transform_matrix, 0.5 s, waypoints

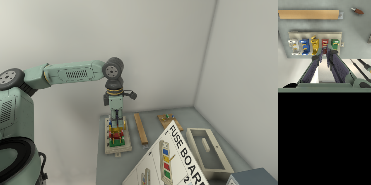R 569 137 106, 1 0 -100, -42 -91 0, 12. Base. Camera 336 -334 524, 53 71 -46, 81 -59 2
matrix: 0.908 -0.418 0.009 0.569 -0.418 -0.908 0.001 0.137 0.008 -0.005 -1.000 0.106; gripper: 0.012
base: 0.000 0.000 0.000

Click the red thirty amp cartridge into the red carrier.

matrix: 0.908 -0.419 -0.001 0.561 -0.419 -0.908 -0.001 0.139 0.000 0.001 -1.000 0.075; gripper: 0.000
